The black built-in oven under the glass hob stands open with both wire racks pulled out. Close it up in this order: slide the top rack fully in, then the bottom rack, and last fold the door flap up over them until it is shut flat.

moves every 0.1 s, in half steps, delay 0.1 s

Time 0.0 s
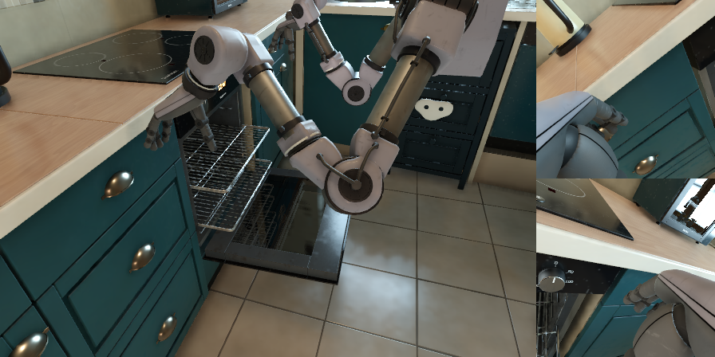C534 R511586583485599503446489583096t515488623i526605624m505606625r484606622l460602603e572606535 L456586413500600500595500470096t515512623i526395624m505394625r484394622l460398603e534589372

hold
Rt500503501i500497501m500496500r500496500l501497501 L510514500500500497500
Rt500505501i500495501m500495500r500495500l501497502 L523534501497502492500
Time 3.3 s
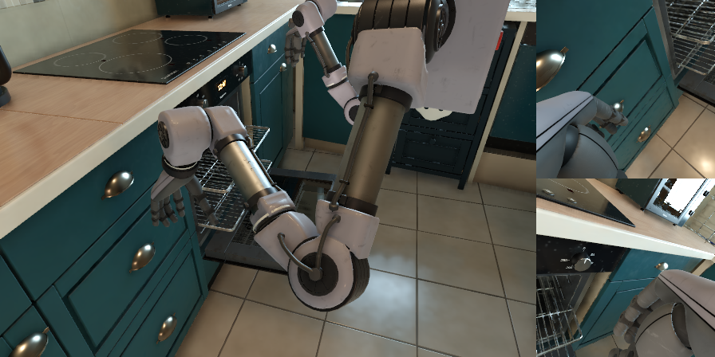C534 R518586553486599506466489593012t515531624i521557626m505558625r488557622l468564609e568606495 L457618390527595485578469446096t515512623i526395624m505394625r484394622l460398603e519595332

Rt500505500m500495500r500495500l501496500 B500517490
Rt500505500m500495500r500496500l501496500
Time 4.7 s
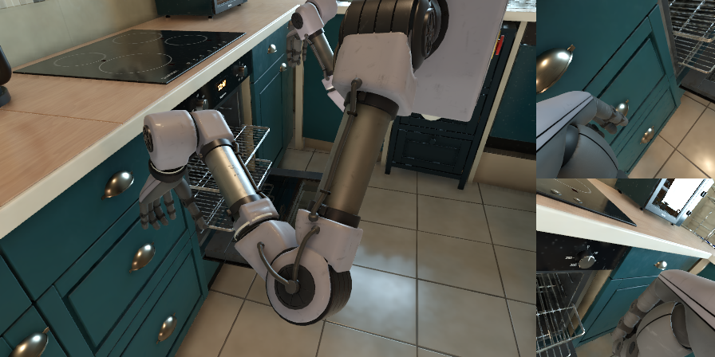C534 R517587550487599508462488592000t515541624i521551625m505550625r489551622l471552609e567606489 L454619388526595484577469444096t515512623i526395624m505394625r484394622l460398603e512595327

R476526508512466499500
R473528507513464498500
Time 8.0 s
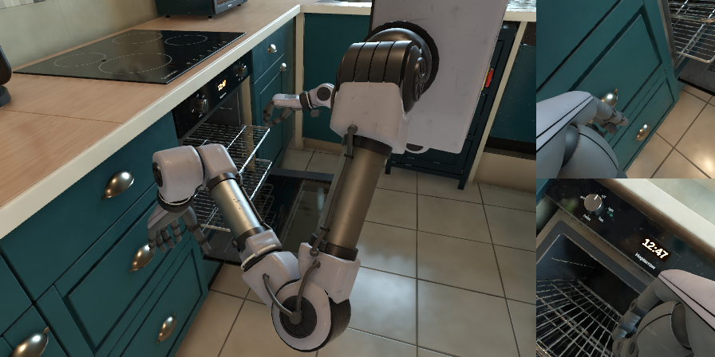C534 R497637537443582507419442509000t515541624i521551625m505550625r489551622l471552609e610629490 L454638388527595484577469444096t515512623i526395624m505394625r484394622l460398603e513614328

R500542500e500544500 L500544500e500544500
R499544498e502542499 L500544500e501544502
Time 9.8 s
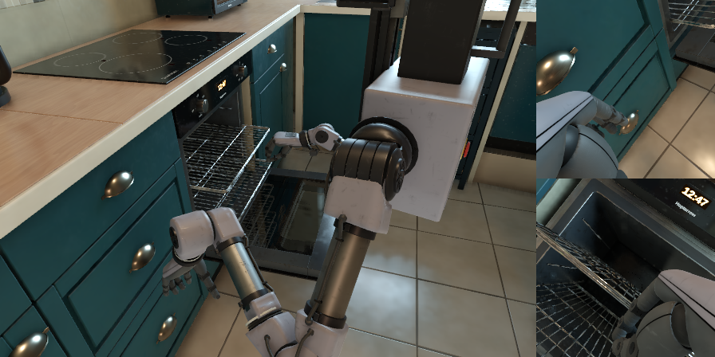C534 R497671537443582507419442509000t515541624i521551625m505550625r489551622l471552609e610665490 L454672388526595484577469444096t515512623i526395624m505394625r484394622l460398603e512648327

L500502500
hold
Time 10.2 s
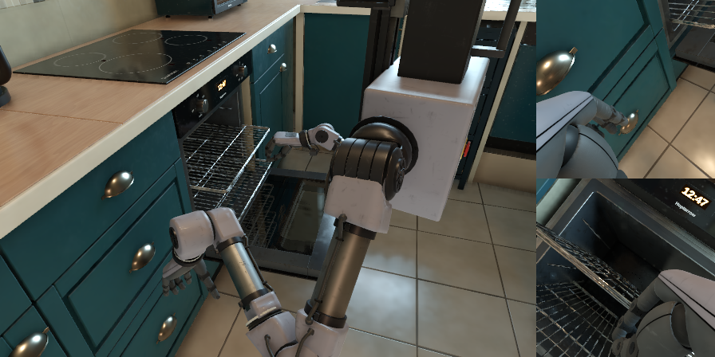C534 R497671537443582507419442509000t515541624i521551625m505550625r489551622l471552609e610665490 L454672388526595484577469444096t515512623i526395624m505394625r484394622l460398603e512648327

R458500513498500501500
R435500520
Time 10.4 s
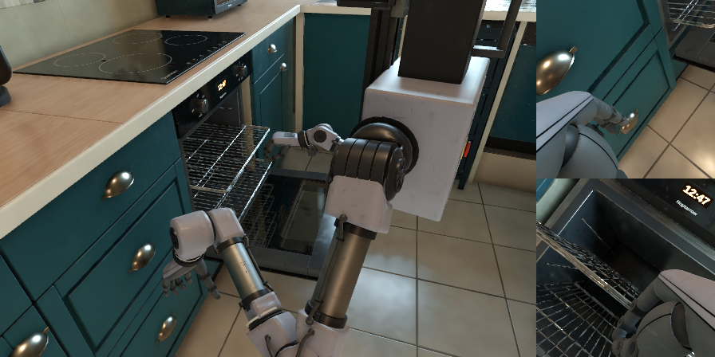C534 R493672538442581506419442509000t515541624i521551625m505550625r489551622l471552609e605665490 L454672388527595484577469444096t515512623i526395624m505394625r484394622l460398603e512648327

R423500523
R420500526
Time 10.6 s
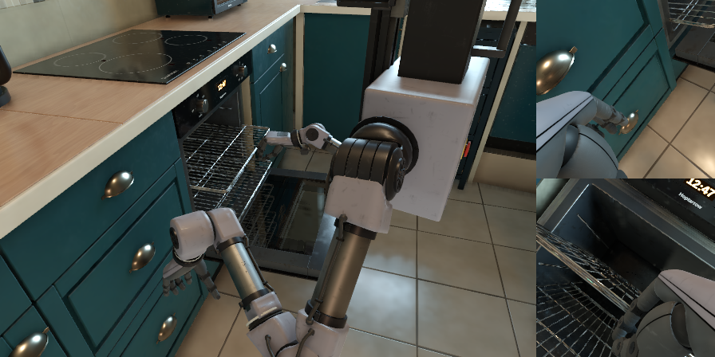C534 R485672541442581506419442509000t515541624i521551625m505549625r489550621l471552609e596665490 L454672388526595484577469444096t515512623i526395624m505394625r484394622l460398603e512648327

R418500527
R416498527
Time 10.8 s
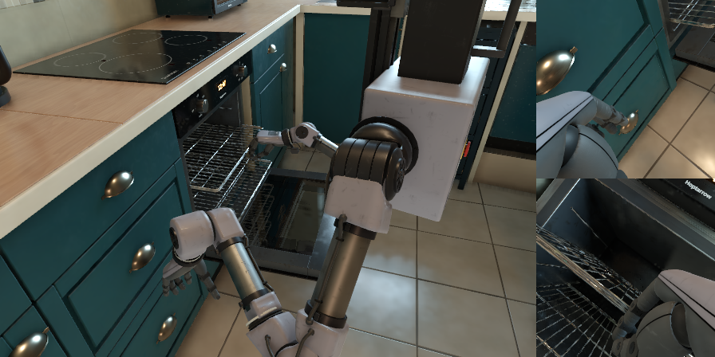C534 R477672543442581506419442509000t515541624i521551625m505549625r489550621l471552609e586664492 L454672388526595484577469444096t515512623i526395624m505394625r484394622l460398603e512648327

R417498525
R422498525
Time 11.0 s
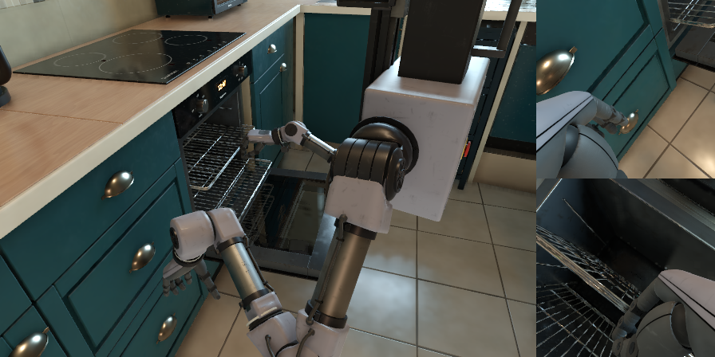C534 R468672546442581506419442509000t515541624i521551625m505549625r489550621l471552609e577662493 L454672388526595484577469444096t515512623i526395624m505394625r484394622l460398603e512648327

R425498522
R437498518
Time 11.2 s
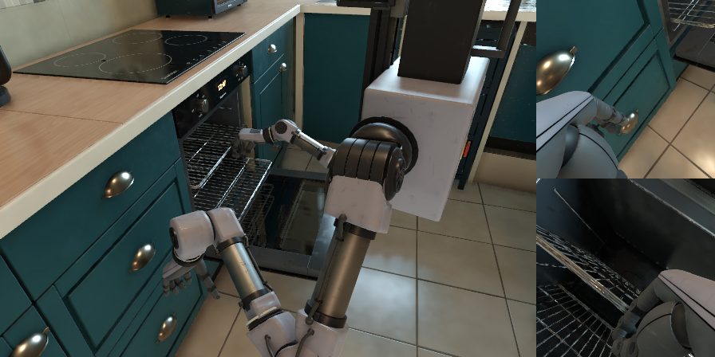C534 R460672548442581505419442509000t515541624i521551625m505549625r489550621l471552609e569659495 L454672388526595484577469444096t515512623i526395624m505394625r484394622l460398603e512648327

R456498514
R467500512
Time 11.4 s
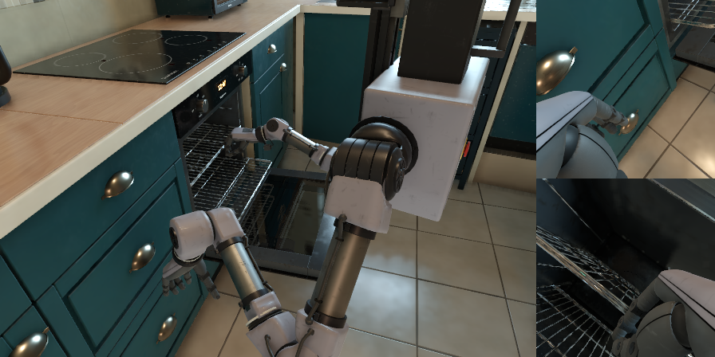C534 R455671550442581506419442509000t515541624i521551625m505549625r489550621l471552609e564656496 L454672388526595484577469444096t515512623i526395624m505394625r484394622l460398603e512648327

R471500508
R482500506
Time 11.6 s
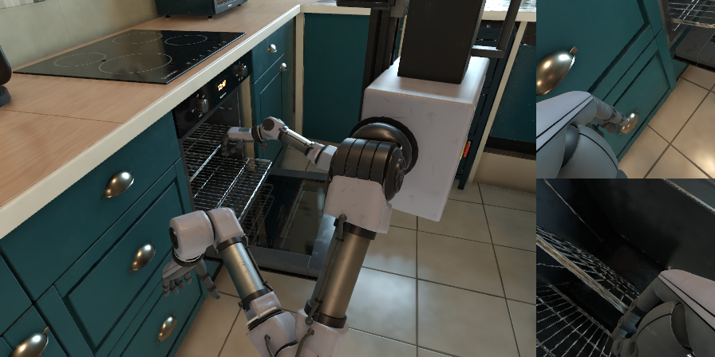C534 R452672551442581506419442509000t515540624i521551625m505547624r489548621l471552609e561655497 L454672388527595484577469444096t515512623i526395624m505394625r484394622l460398603e512648327

R488500504501500502500
hold
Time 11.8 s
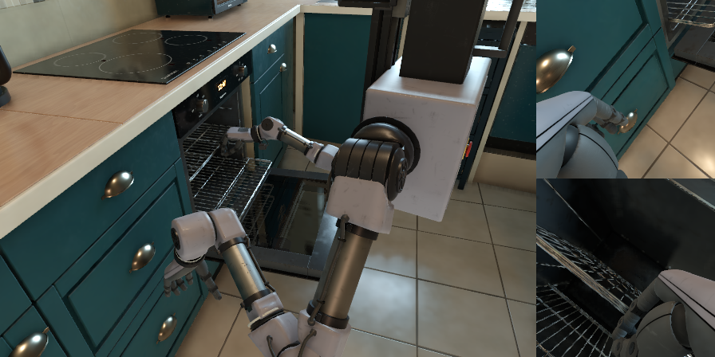C534 R452672551442581506419441509000t515540624i521551625m505547624r489548620l471552609e561654497 L455673388527595484577469444096t515512623i526395624m505394625r484394622l460398603e512648327

hold
R513508493m500503501
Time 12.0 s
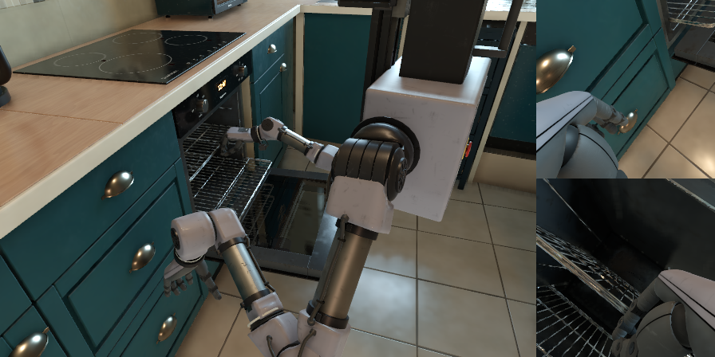C534 R452672551441581507420441509000t515540624i521551625m505546624r489547620l471552609e561654497 L455673388527595484577469444096t515512623i526395624m505394625r484394622l460398603e512648327

R540516481500500497500
R573526467499500496500
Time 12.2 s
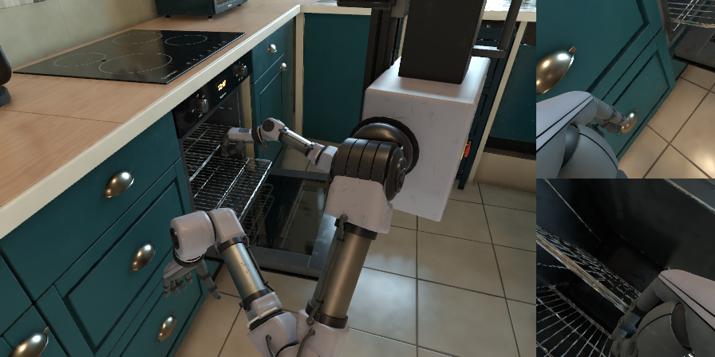C534 R455673549442581507420441509000t515541624i521551625m505549625r489551622l471552609e565657495 L453672389526595484577469444096t515512623i526395624m505394625r484394622l460398603e512648327

R594530456
R606536453499498496500
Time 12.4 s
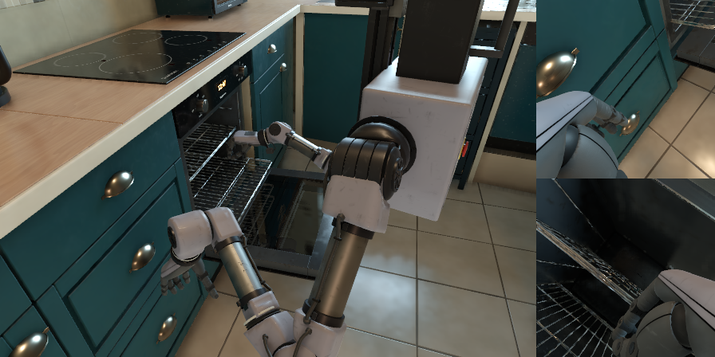C534 R464676545443582507419442509000t515541624i521551625m505549625r489551622l471552609e574662491 L453672388526595484577469444096t515512623i526395624m505394625r484394622l460398603e512648327

R603534455499498496500
R596538458
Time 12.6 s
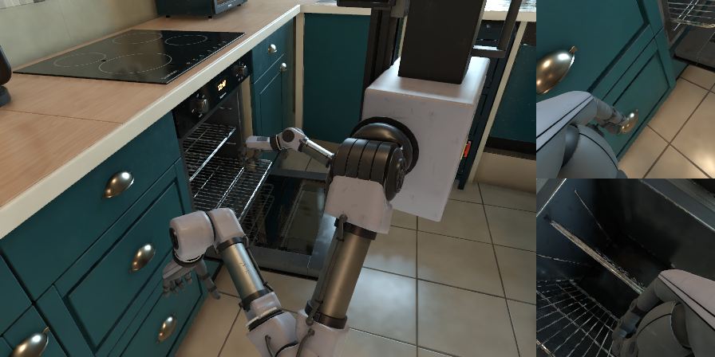C534 R473679541444582507418443509000t515541624i521551625m505549625r489551622l471552609e579664489 L454672388527595484577469444096t515512623i526395624m505394625r484394622l460398603e512648326

R590546460498500497500
R583562465
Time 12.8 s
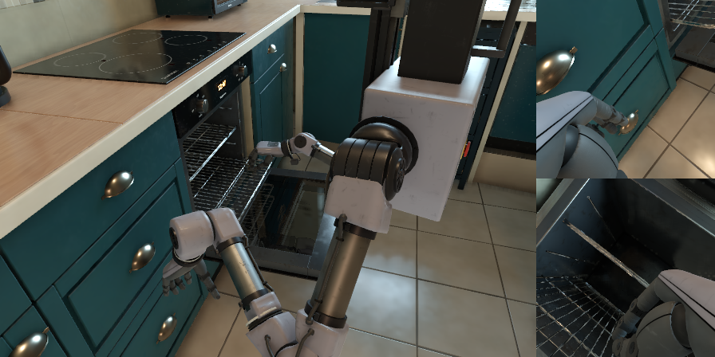C534 R483683537444583507418444509000t515541624i521551625m505549625r489551622l471552609e590666485 L454672388527595484577469444096t515512623i526395624m505394625r484394622l460398603e512648326

R573580467499498496500
R549594479499498496500
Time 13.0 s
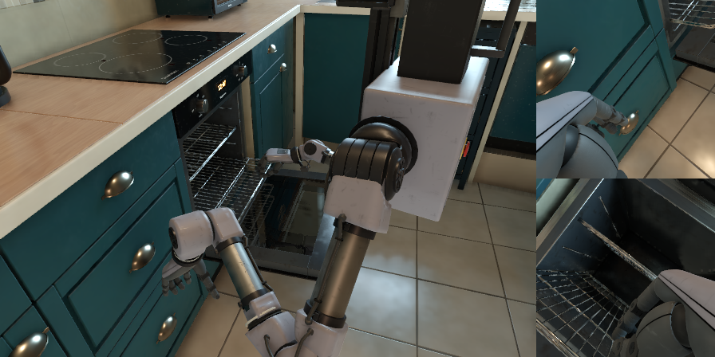C534 R493692532446584506417445509000t515541624i521551625m505549625r489551622l471552609e604667480 L454672388527595484577469444096t515512623i526395624m505394625r484394622l460398603e512648326

R521602492499500496500
R485588503499500496500
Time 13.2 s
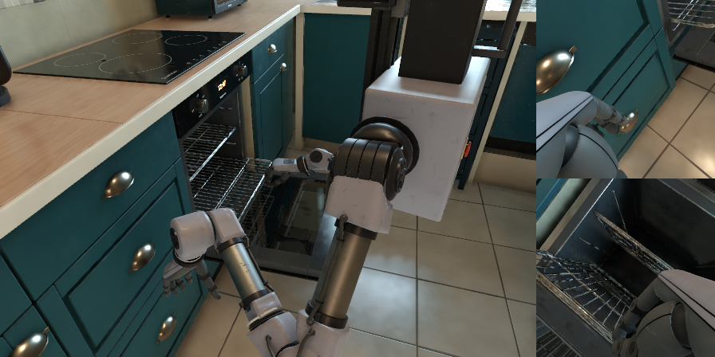C534 R497703531447585506416447509000t515541624i521551625m505549625r489551622l471552609e606667479 L454672388527595484577469444096t515512623i526395624m505394625r484394622l460398603e512648327

R458562510
R438532520
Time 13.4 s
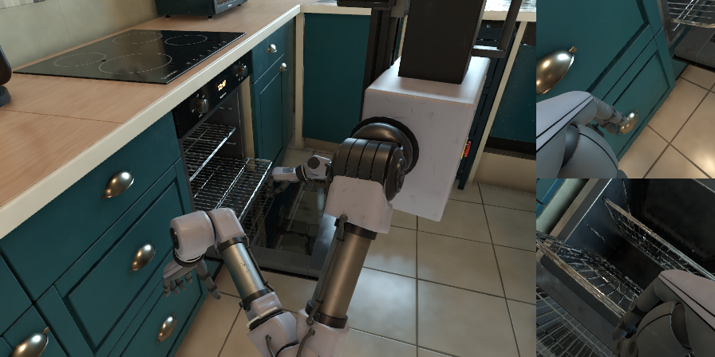C534 R492710532448585505415448509000t515541624i521551625m505549625r489551622l471552609e601667480 L454672388526595484577469444096t515512623i526395624m505394625r484394622l460398603e512648327

R428510523
R420500526
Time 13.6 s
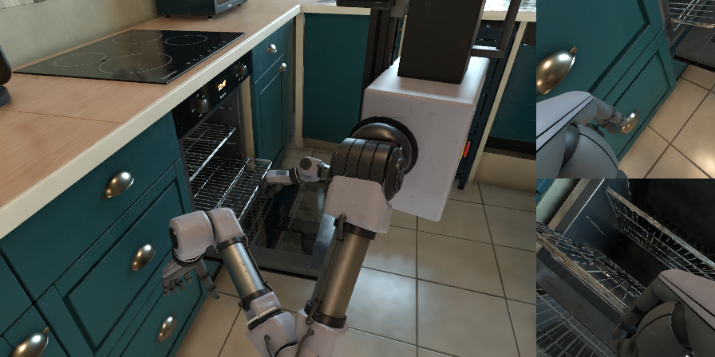C534 R485712534448585505415448509000t515541624i521551625m505549625r489550621l471552609e593667483 L454672388526595484577469444096t515512623i526395624m505394625r484394622l460398603e512648327

R416498527
R411496527
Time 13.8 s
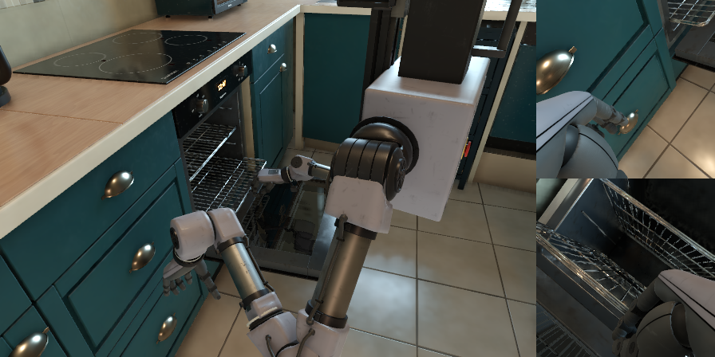C534 R477712537448585505415448509000t515541624i521551625m505549625r489550621l471552609e584665486 L454672388526595484577469444096t515512623i526395624m505394625r484394622l460398603e512648327

R413496526
R417498525
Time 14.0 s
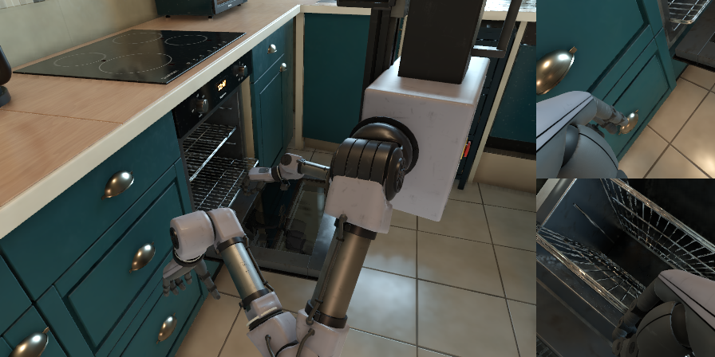C534 R468712540448585505415448509000t515541624i521551625m505549625r489550621l471552609e574662489 L454672388526595484577469444096t515512623i526395624m505394625r484394622l460398603e512648327

R423498523
R440498519
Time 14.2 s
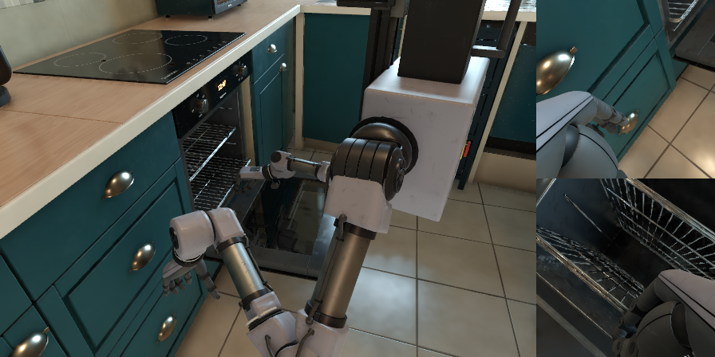C534 R459712542448585505415448509000t515541624i521551625m505549625r489550621l471552609e566658493 L454672388526595484577469444096t515512623i526395624m505394625r484394622l460398603e512648327

R453498514
R464500511
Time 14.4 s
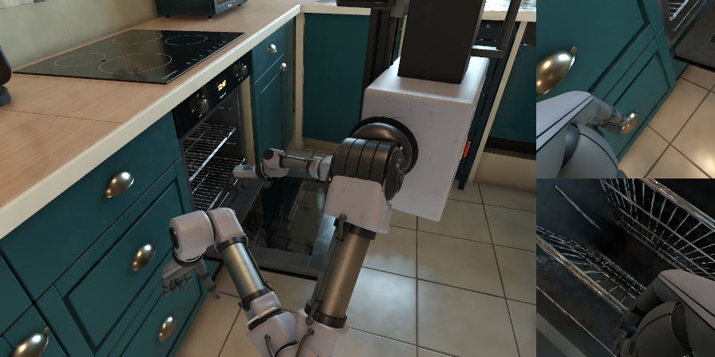C534 R454711544448585505415448509000t515541624i521551625m505549625r489550621l471552609e560654495 L454672388526595484577469444096t515512623i526395624m505394625r484394622l460398603e512648327

R473500510
R482500506
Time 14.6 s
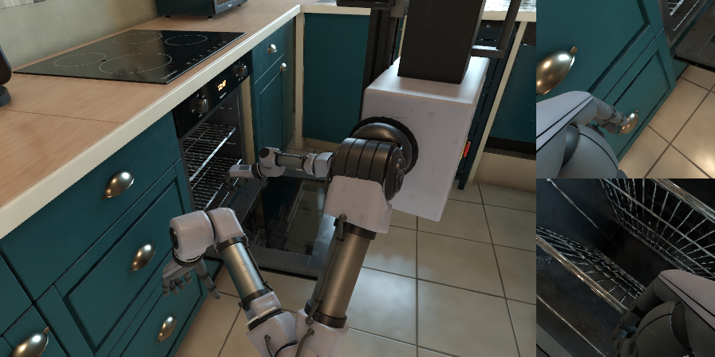C534 R451711545448585505415448509000t515541624i521551625m505549625r489550621l471552609e556651498 L454672388526595484577469444096t515512623i526395624m505394625r484394622l460398603e512648327

hold
hold
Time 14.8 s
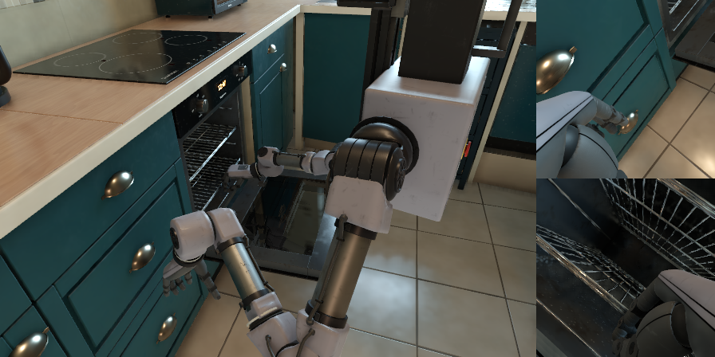C534 R451712545448585506415448509000t515541624i521551625m505548624r489549621l471552609e556651498 L454673388527595484577469444096t515512623i526395624m505394625r484394622l460398603e512648327

hold
R517492490500496500500
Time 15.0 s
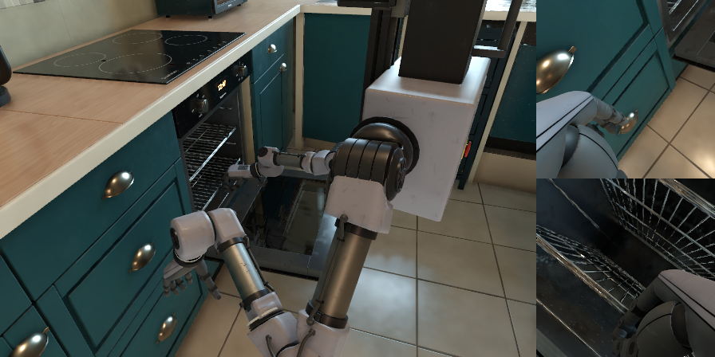C534 R451712545448585506415448509000t515541624i521551625m505548624r489549621l471552609e556651498 L454673388527595484577469444096t515512623i526395624m505394625r484394622l460398603e512648327

R545484477500494500500t500503500i500498500m500502501l500501500
R577482464499490498500t500490502i501511503m500513503r499513503l498511502
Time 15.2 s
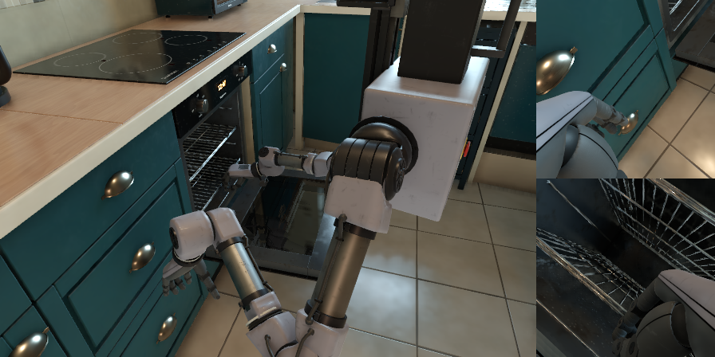C534 R454709543448585505415447507000t515541624i521551626m505550625r489551622l471552609e562656494 L453672389526595484577469444096t515512623i526395624m505394625r484394622l460398603e512648327

R598480454498486501500t499465503i503532504m500533505r497536504l494530501
R607478450498484501500t500451499i504546500m500550500r496548500l491543495
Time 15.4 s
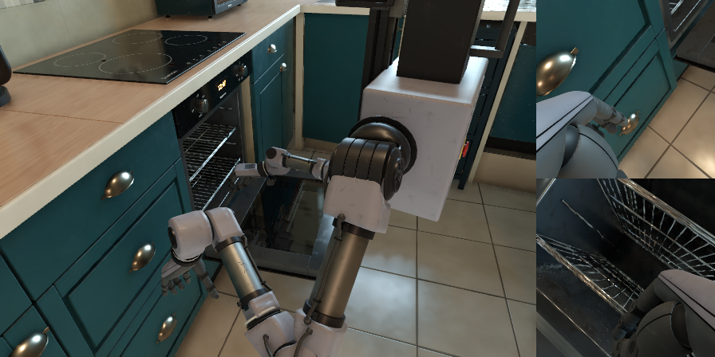C534 R464707538448585502415448503021t515528627i522564629m505564629r488566625l468566612e572661490 L454672388527595484577469444096t515512623i526395624m505394625r484394622l460398603e512648326

R604476452498486501500t500459496m500537498r497536498l492536492
R600478450500484503500i502523495
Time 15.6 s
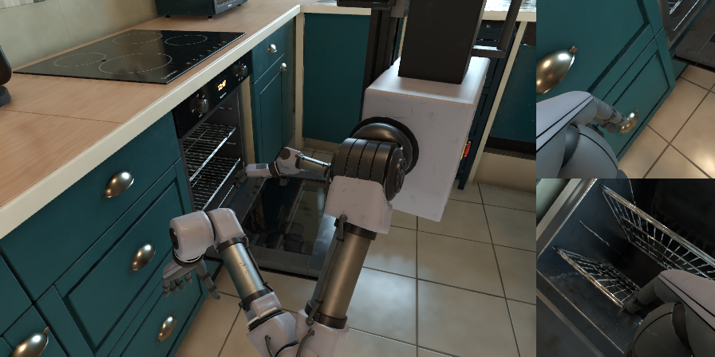C534 R475705533447585500415447499085t515496625i525595628m505597628r485597624l462595607e583665487 L454672388527595484577469444096t515512623i526395624m505394625r484394622l460398603e512648326

R600482447500484503500i501511497m500510498r499509498
R605488447498484501500l500502499
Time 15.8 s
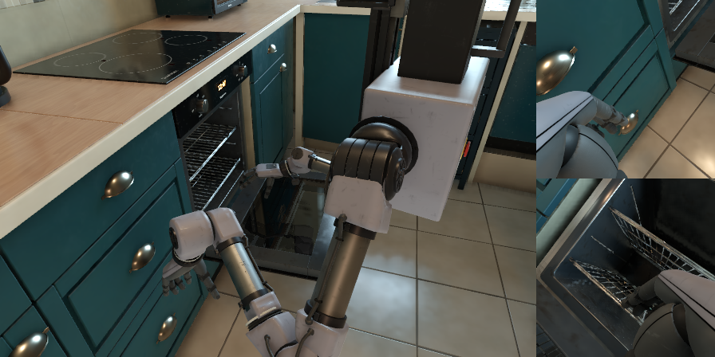C534 R485703528446584497416446495096t515488623i526602626m505602627r484603623l460601604e595667484 L454672388527595484577469444096t515512623i526395624m505394625r484394622l460398603e512648326

R606490445498484501500m500504499
R603494448497484502500
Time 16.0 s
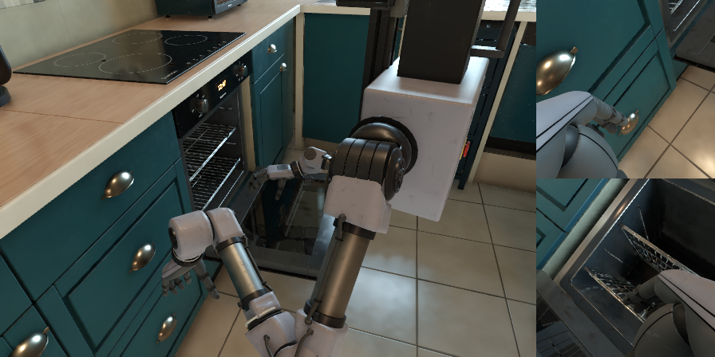C534 R493702524446584495416446492096t515488623i526605625m505606626r484606622l460602603e601667484 L454672388527595484577469444096t515512623i526395624m505394625r484394622l460398603e512648326

R603496448498484504500
R602498446498482504500
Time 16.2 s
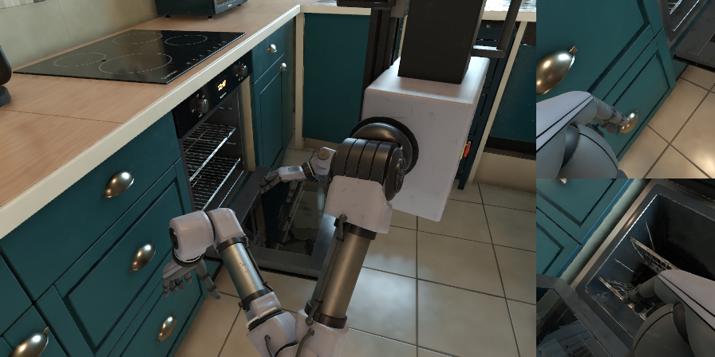C534 R506701517446583491418445486096t515487623i526605624m505606626r484606622l460602603e619664483 L454672388527595484577469444096t515512623i526395624m505394625r484394622l460398603e512648326

R603500445497482502500
R602500446498484501500
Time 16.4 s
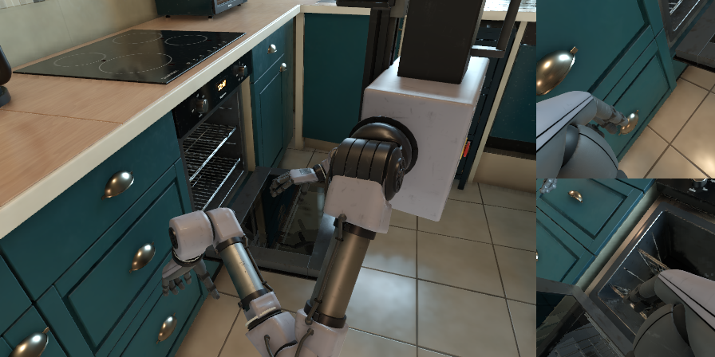C534 R516701511445583488419444482096t515487623i526605624m505606626r484606622l460602603e631660485 L454672388527595484577469444096t515512623i526395624m505394625r484394622l460398603e512648326

R603500445500484503500
R602498446498484504500
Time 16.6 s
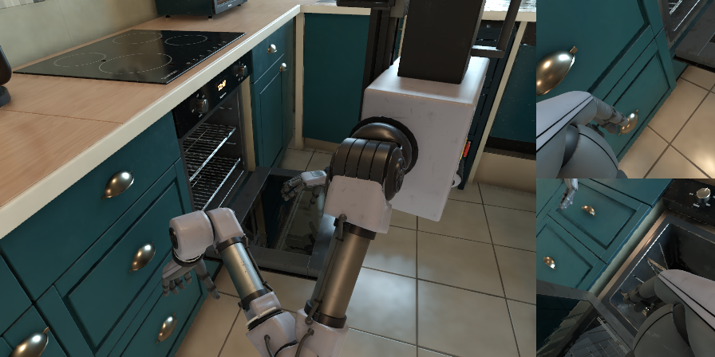C534 R527701505446583485421443477096t515487623i526606624m505606626r484606622l460602603e642654487 L454672388527595484577469444096t515512623i526395624m505394625r484394622l460398603e512648326

R602498446497484502500
R599498449497484502500
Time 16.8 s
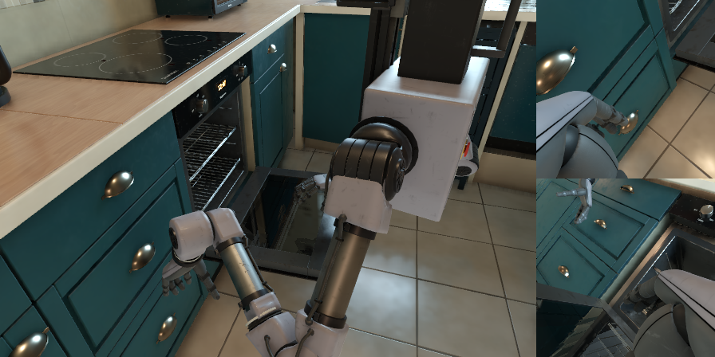C534 R538701500446582482423443473096t515487623i526606624m505606626r484606622l460602603e653645492 L454672388527595484577469444096t515512623i526395624m505394625r484394622l460398603e512648326

R599500449497484502500
R600500450498484501500
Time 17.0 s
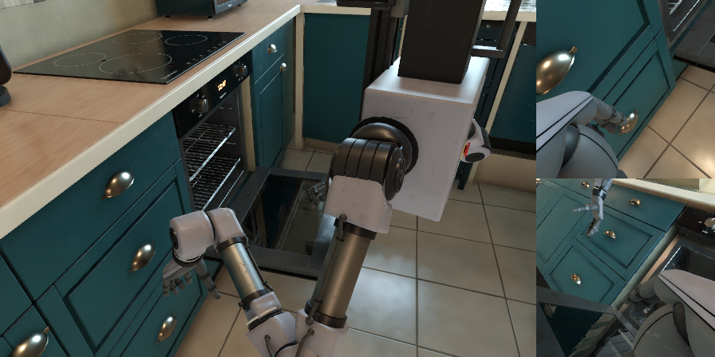C534 R549701494446581478425442469096t515487623i526606624m505606626r484606622l460602603e660635498 L454672388527595484577469444096t515512623i526395624m505394625r484394622l460398603e512648326

R602500451498486501500
R606500455
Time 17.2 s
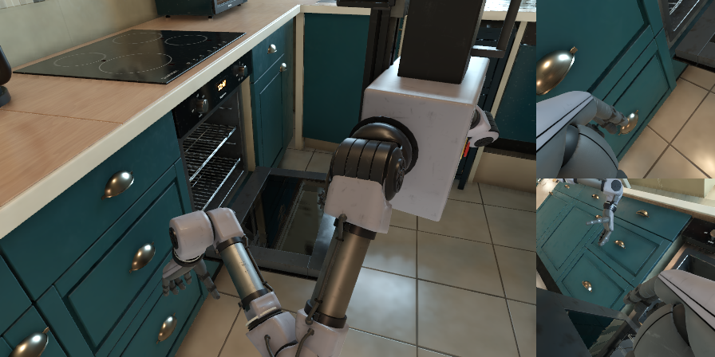C534 R559700489447581476426441466096t515487623i526606624m505606626r484606622l460602603e664625504 L454672388527595484577469444096t515512623i526395624m505394625r484394622l460398603e512648327

R606502463498496501500
R604512469
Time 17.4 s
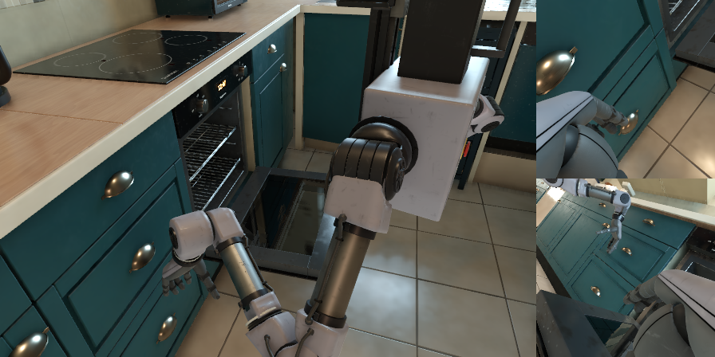C534 R570701485447581475427441465096t515487623i526606624m505606626r484606622l460602603e666617509 L454672388527595484577469444096t515512623i526395624m505394625r484394622l460398603e512648327

R599530470500502500500
R578560475500504497500
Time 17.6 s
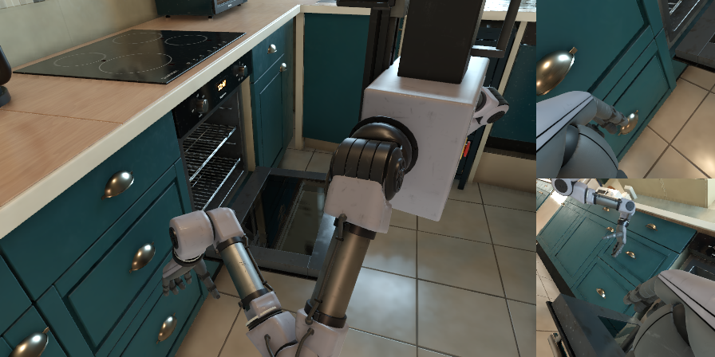C534 R578702482447581475427441465096t515487623i526606624m505606626r484606622l460602603e667614509 L454672389527595484577469444096t515512623i526395624m505394625r484394622l460398603e512648327

R555586480501506494500
R529604486501508494500
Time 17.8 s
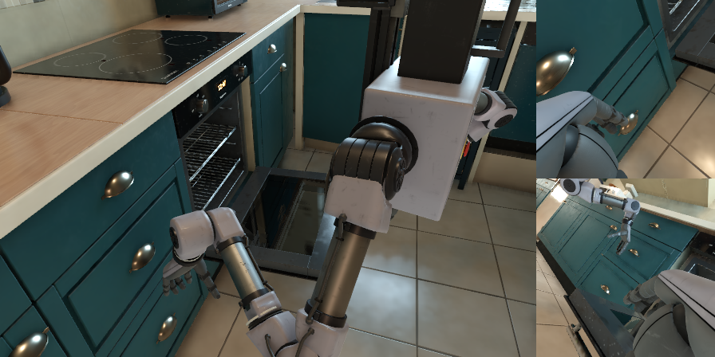C534 R587712480447582477425442467096t515487623i526606624m505606626r484606622l460602603e671618498 L454672388527595484577469444096t515512623i526395624m505394625r484394622l460398603e512648327

R513612493501510492500
R502614499501510492500
